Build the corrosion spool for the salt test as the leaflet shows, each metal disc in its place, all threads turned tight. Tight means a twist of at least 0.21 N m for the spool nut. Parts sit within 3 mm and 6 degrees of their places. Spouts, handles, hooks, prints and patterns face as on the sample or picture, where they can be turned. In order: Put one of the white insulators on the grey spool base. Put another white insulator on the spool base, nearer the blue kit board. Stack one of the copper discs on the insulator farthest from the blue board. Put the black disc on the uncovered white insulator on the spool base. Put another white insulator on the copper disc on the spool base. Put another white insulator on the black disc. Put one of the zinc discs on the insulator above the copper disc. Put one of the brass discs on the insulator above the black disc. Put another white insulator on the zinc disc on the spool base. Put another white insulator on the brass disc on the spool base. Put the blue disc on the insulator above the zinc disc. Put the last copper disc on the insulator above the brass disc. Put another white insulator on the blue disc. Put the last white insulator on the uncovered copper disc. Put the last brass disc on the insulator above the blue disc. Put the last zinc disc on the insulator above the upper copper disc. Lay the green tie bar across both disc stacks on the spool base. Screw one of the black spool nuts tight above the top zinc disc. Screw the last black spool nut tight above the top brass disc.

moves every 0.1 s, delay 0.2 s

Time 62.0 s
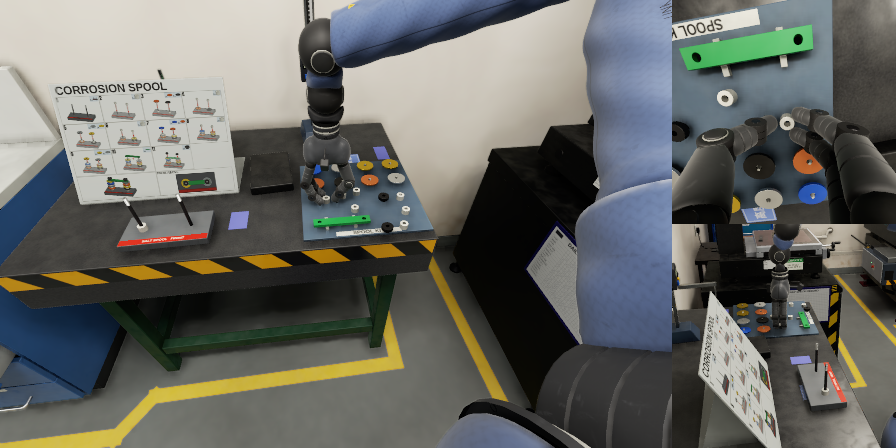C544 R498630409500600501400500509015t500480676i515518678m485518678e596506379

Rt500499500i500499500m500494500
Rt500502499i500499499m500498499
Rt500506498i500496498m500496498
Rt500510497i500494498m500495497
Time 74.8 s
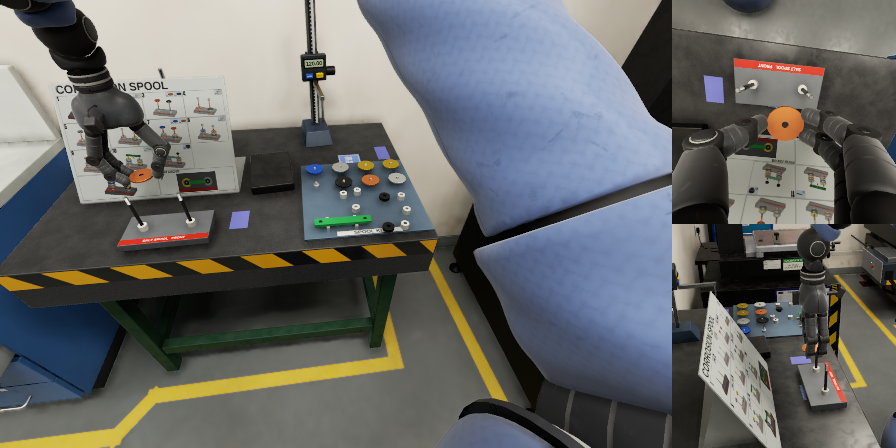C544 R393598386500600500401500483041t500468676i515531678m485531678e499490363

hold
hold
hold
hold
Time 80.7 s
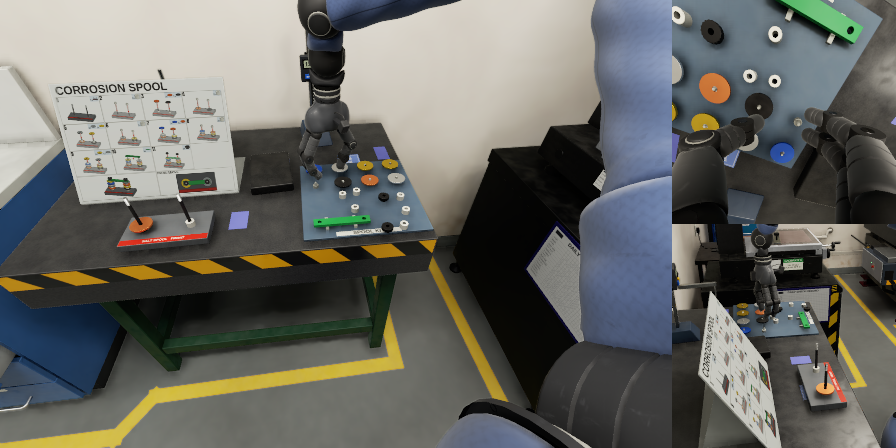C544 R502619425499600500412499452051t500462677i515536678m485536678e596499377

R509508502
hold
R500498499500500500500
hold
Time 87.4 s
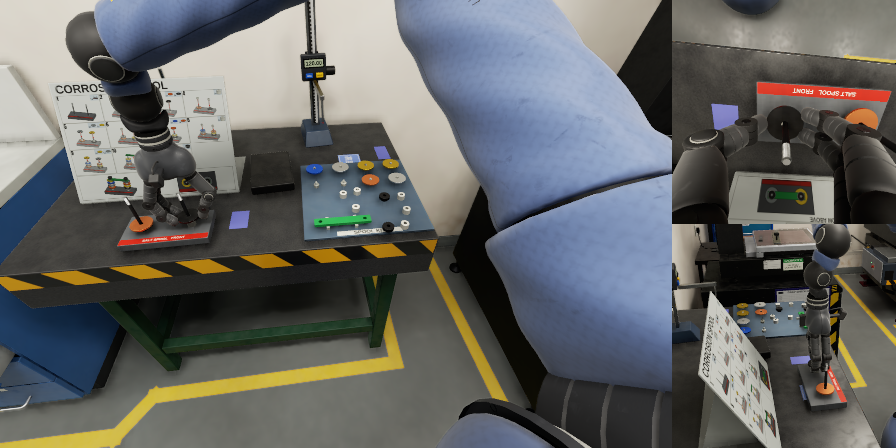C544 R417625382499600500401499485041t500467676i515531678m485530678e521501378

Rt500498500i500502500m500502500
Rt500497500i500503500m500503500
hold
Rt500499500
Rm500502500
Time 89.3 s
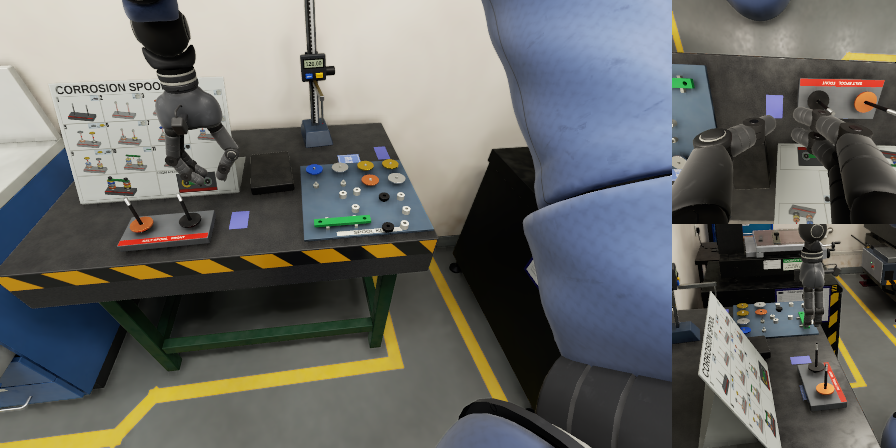C544 R442598387499600500400499491021t500478676i515521678m485521678e549485375

R554514507500503499500e550511505
R554514508500503500500e550512503
R554515508500504500500e550513501
R555515508500504499500e549514499
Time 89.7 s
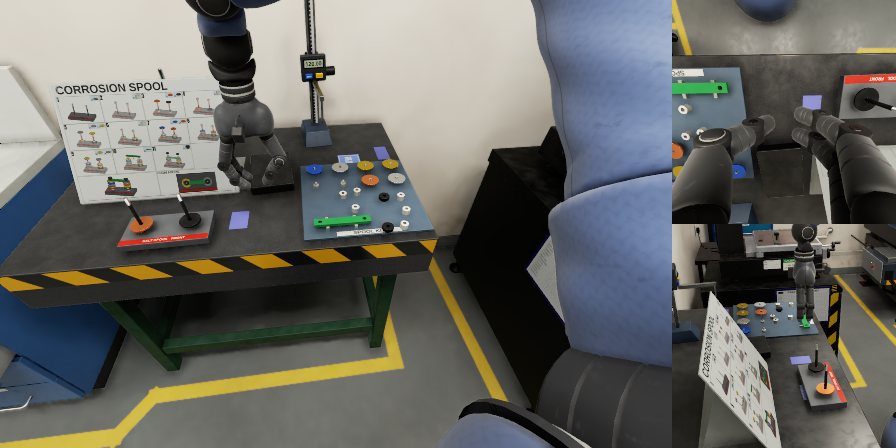C544 R465604391499600500400499496023t500477676i515523678m485522678e570489377

R554514508500504499500e548515498
R554514508500504499500e548515496
R554514508500504499500e548515494
R554515508500504499500e548517492
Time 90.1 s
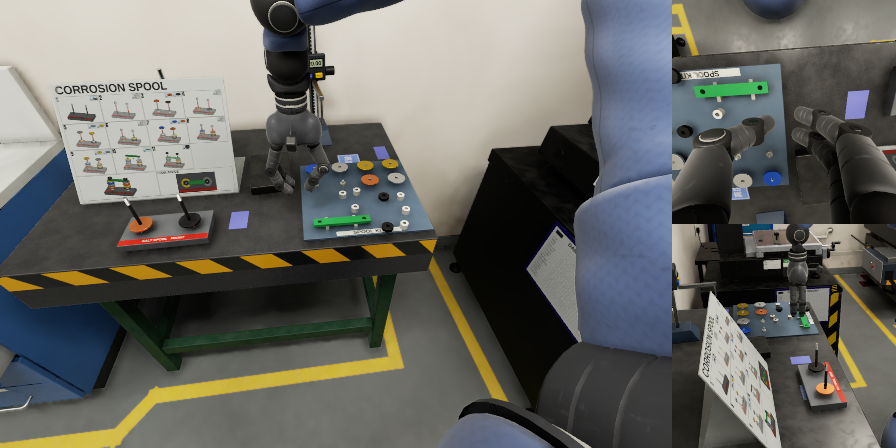C544 R487611395499600500400499502023t500476676i515523678m485522678e591494375

R553516508500504499500e547519491
R550518507500503499500e543519491
R538518505500503499500e532518494
R525516503e520514497
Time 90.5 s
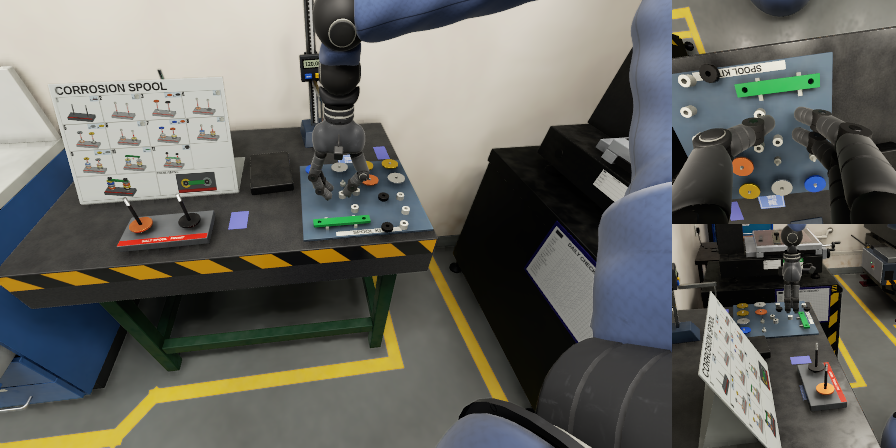C544 R510618399499600500400499507023t500476676i515523678m485522678e611501372

R511509501
R503502499
hold
hold
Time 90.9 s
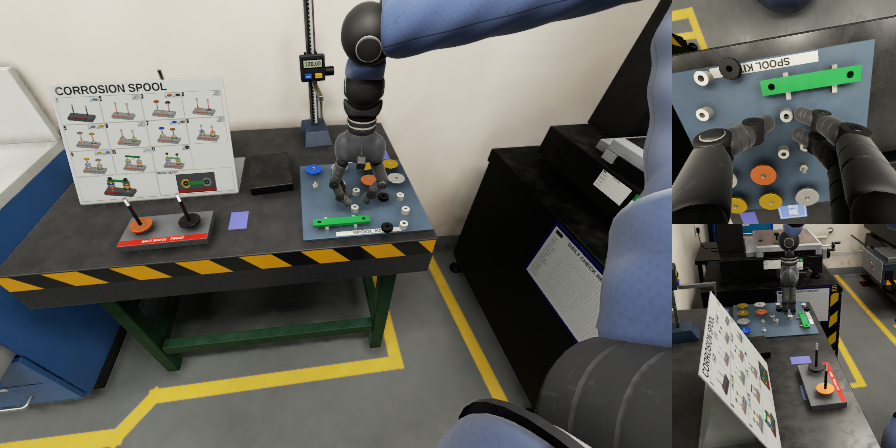C544 R516623400499600500400499509023t500476676i515523678m485522678e616505371

hold
hold
R500506499
R500514499
R500516499
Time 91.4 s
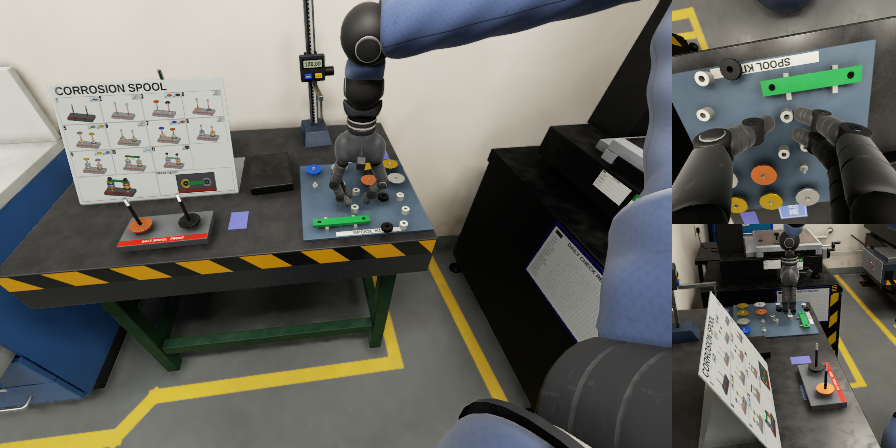C544 R516623400500600500400500509023t500476676i515523678m485522678e616505371

R499512499
R499506499
hold
hold
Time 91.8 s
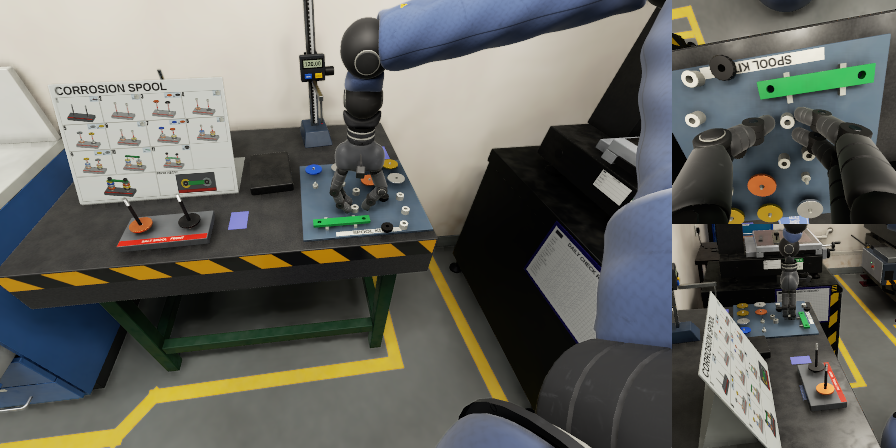C544 R516630400500600500400500509023t500476676i515523678m485522678e615508373

Rt500504500i500495500m500495500
Rt500505500i500494500
Ri500494500m500494500
Rt500505500i500494500m500494500
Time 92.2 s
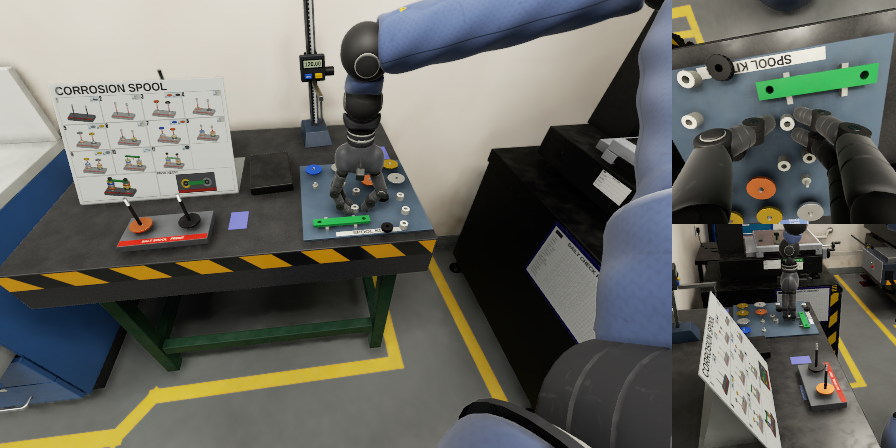C544 R516630400500600500400500509018t500479677i515519679m485519678e615508373

Rt500505500i500494500m500494500
Rt500505500i500494499m500494499
Rt500501499i500498499m500498499
Rt500504498i500496498m500497498
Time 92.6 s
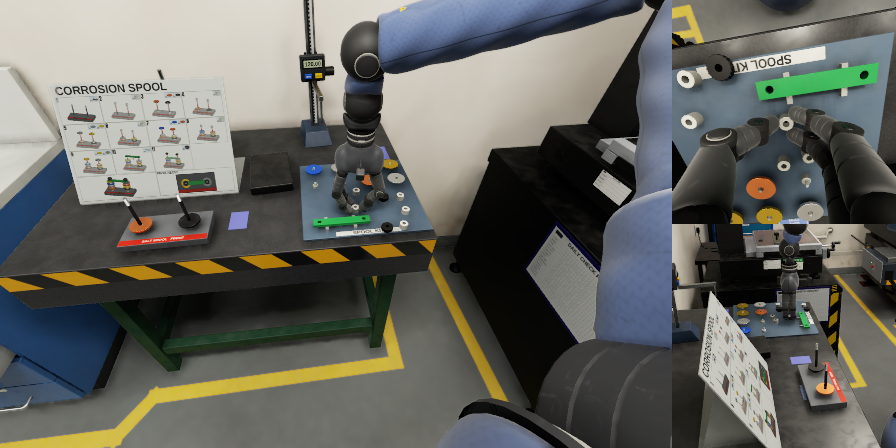C544 R516630400500600500400500509009t500483677i515515679m485514679e615508373

Rt500508496i500493497m500495497
Rt500510496i500492497m500493498
Rm500494498
Ri500492497
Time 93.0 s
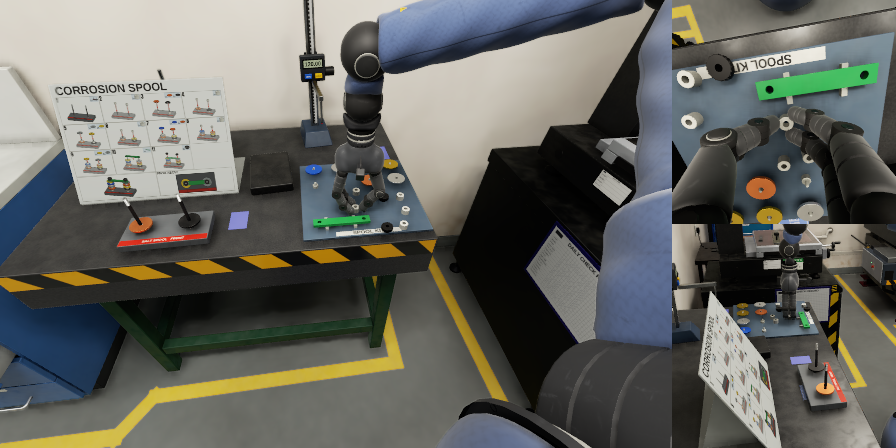C544 R516630400500600500400500509007t500484676i515514678m485513677e615508373

hold
hold
R499489499
R496479498e501490495
R482473496501499500500e488484499
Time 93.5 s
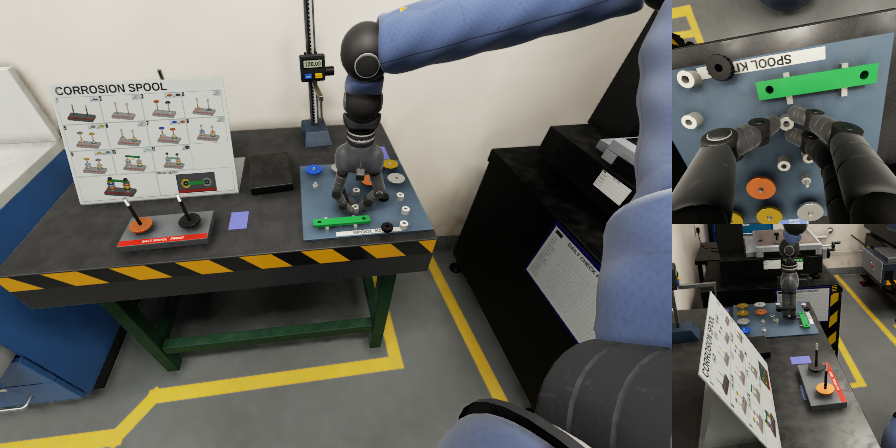C544 R516629400500600500400500509006t500484676i515514678m485512678e616508372

R466473494501498500500e473483505
R453476492500498500500e460484510
R448479492500498500500e455486511
R446481491500497500500e454486510
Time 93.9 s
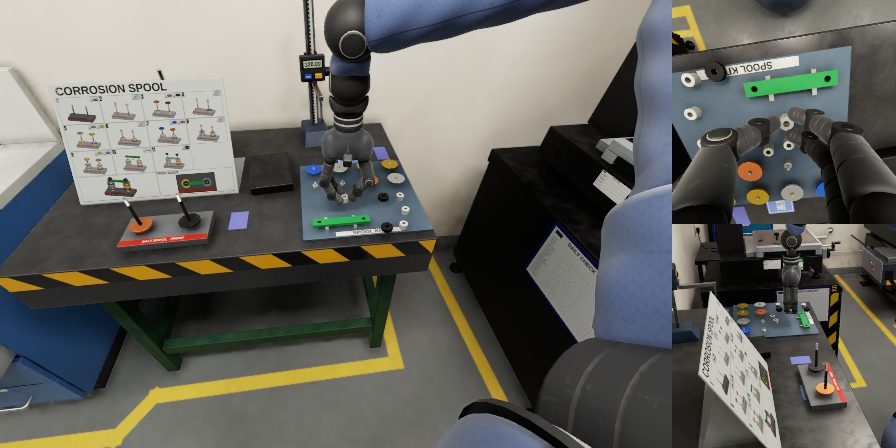C544 R504618398499600501400499507006t500484676i515514678m485512678e605500373

R446480491500497500500e453486508
R446480491500497500500e453487507
R445480491500497501500e453489505
R445481491500497501500e453490504
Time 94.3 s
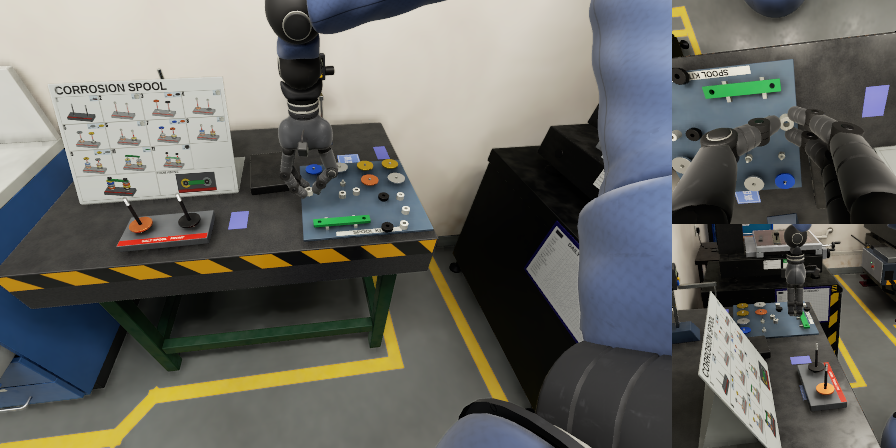C544 R482610394500600500400500503006t500484676i515514678m485512678e585493376

R446481491500497501500e453491502
R446481491500497501500e453491500
R446481491500497501500e452492498
R446481491500497500500e451492496
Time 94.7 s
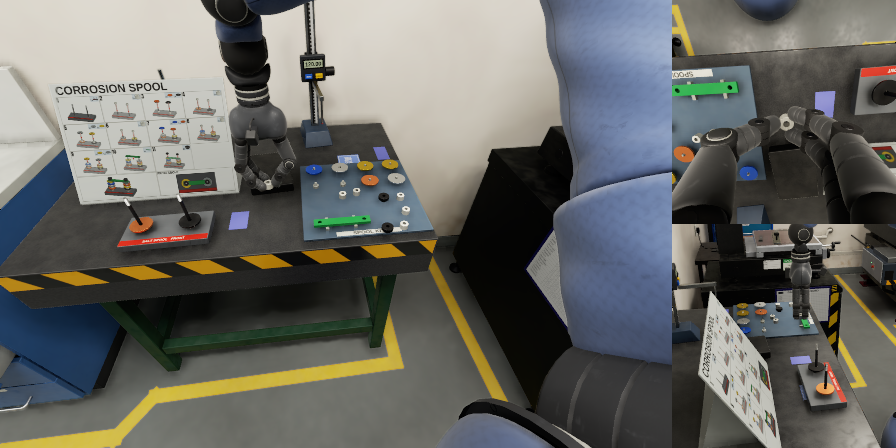C544 R457602391500600500400500498006t500484676i515514678m485512678e564488377

R445481491500497500500e451494495
R445485491501497501500e450496494
R444489491501497501500e449498493
R444494490500497501500e447502493
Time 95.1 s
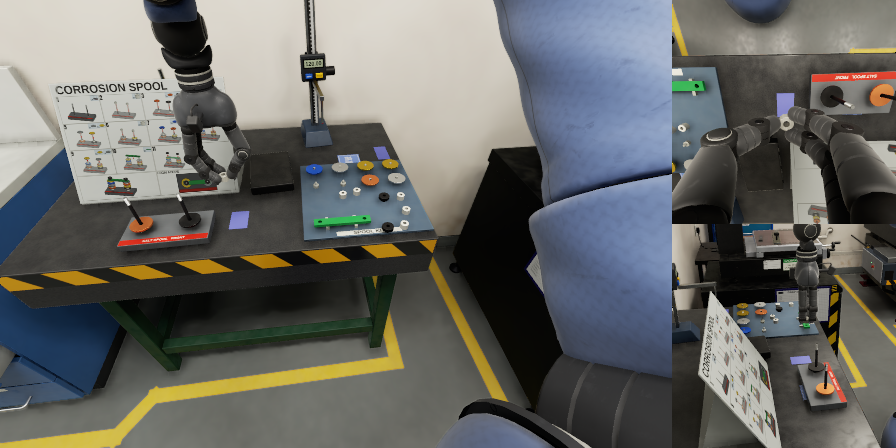C544 R437596388500600500400500494006t500484676i515514678m485512678e543484374

R443499490500497500500e446506492
R443502491501497500500e446508491
R443502490501497501500e446509488
R445501491501497501500e448509486
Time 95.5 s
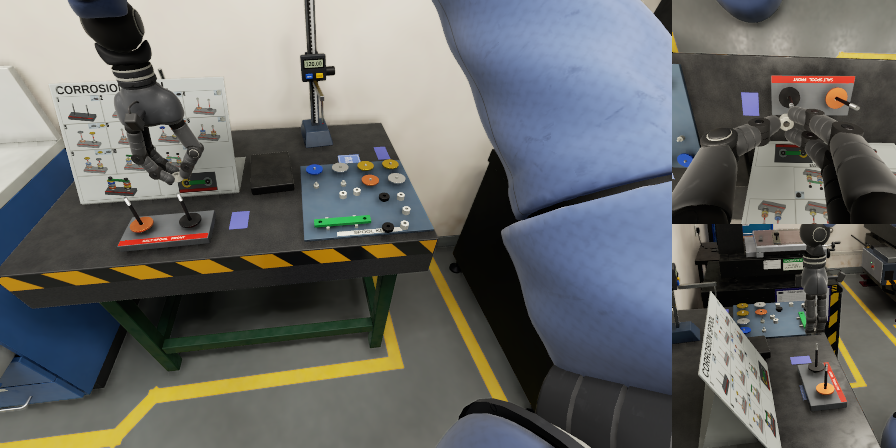C544 R410596383500600500401500489006t500484676i515514678m485512678e520485369

R449501491501497501500e451510485
R460500493e461509488
R472500495500499501500e473508492
R486500497500499501500
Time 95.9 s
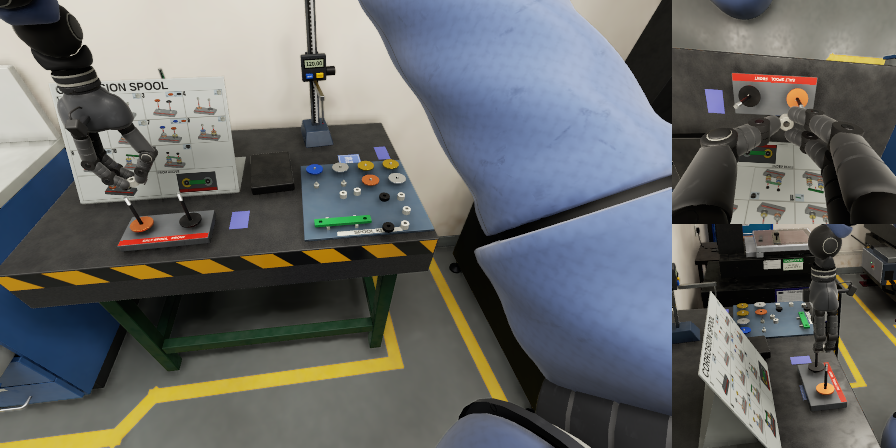C544 R393596380500600500401500486006t500484676i515514678m485512678e501488363

hold
hold
hold
R502504495
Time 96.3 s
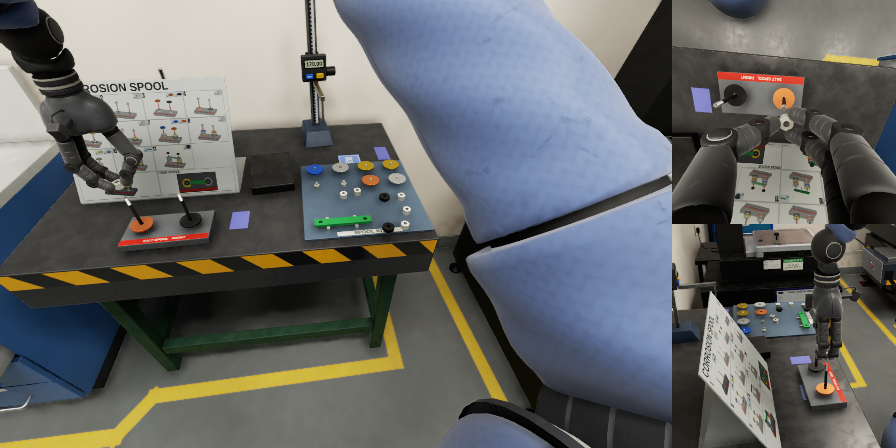C544 R389597380499600500401499485006t500484676i515514678m485512678e498489361

R503509492i500491496m500495498
R503512494
R501510497
R500510498
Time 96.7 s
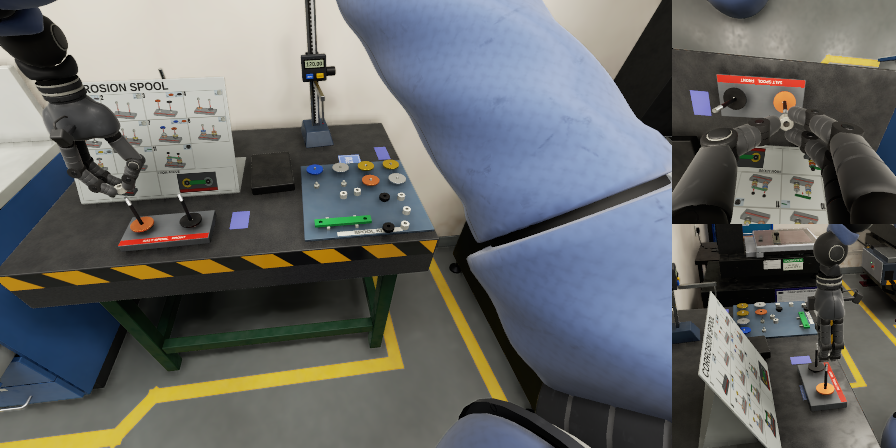C544 R390600378499600500401499485006t500484676i515514678m485512678e499490363

R499510499
R500518499
R500526499
R500534499e494520508
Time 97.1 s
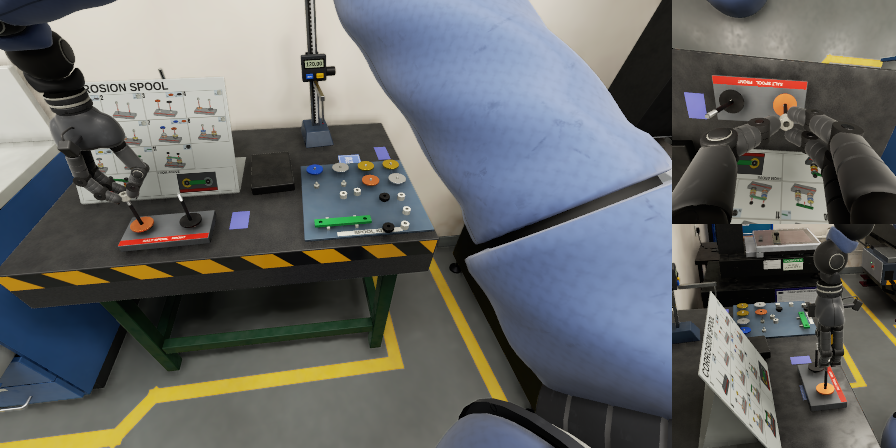C544 R390605378499600500401499485006t500484676i515514678m485512678e498493365

R499536499
R499528498
R500518498t500506498i500493498m500497499
R500507499t500502499i500498499m500499499
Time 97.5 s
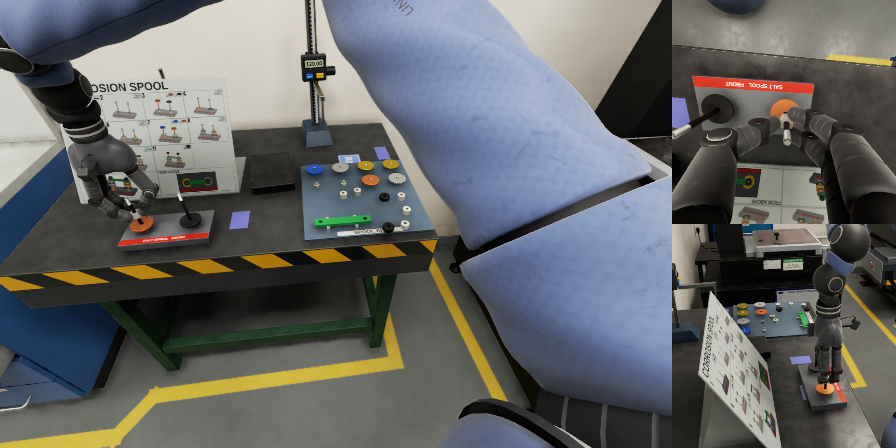C544 R390619378499600500401499485006t500484676i515514678m485512678e496501368

Rt500499500i500501500m500501500
Rt500498500i500502500m500502500
Rt500497500i500503500m500503500
hold
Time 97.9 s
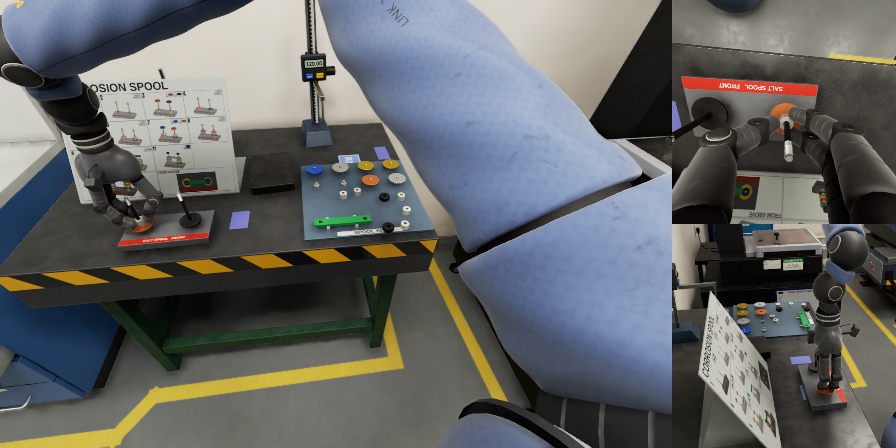C544 R390622378499600500401499485009t500483676i515515678m485513678e496502369

Rm500502500
Rt500501500i500501500m500503500
Rt500501500i500501500
Rt500500501
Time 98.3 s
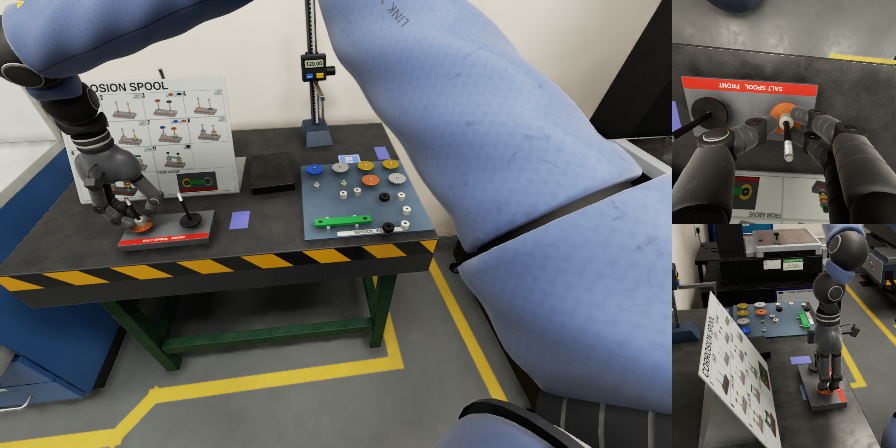C544 R390622378499600500401499485014t500481676i515518678m485516678e496502369

Rt500499501
Rt500499500
hold
R500496499t500496500i500504500m500504501
R500484499t500496500
R500468499m500504500
R499453498m500502500e502475487
